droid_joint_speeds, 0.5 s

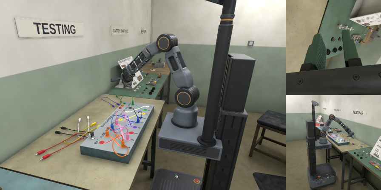R joints 16 21 113 -82 31 7, 535 -236 155, 41 -65 -64, 52 -40 75, 29. Torso joints 434. Base. Camera 35 958 532, 27 -90 -34, -96 -29 2

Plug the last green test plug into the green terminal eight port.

[0.08, 0.21, -0.16, -0.39, -0.08, -0.39, 0.69, 0.000, 0.000, 0.000, 0.000]
